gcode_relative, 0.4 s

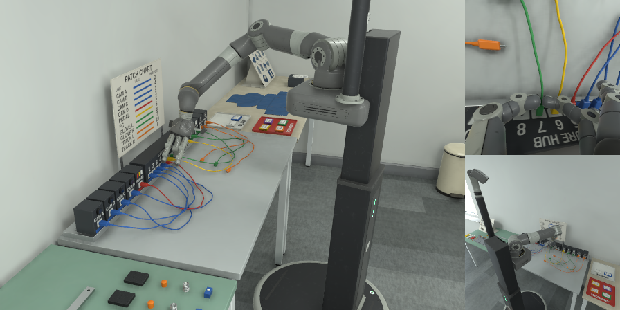R 668 113 51, 7 24 -97, -31 93 20, 1, tips 0 -15 158, 30 107 170, 0 9 159, -30 105 171. Base. Camera -402 1521 820, 45 -80 -40, -87 -50 1

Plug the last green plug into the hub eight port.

G91 G1 X-5.0 Y-2.9 Z13.0 A0.0 B0.0 C1.9 S16.8
M100 (thumb) 0.0 -2.1 1.0
M100 (index) 0.0 6.1 -4.8
M100 (middle) 0.0 3.1 0.9
M100 (ring) 0.0 8.2 -7.2
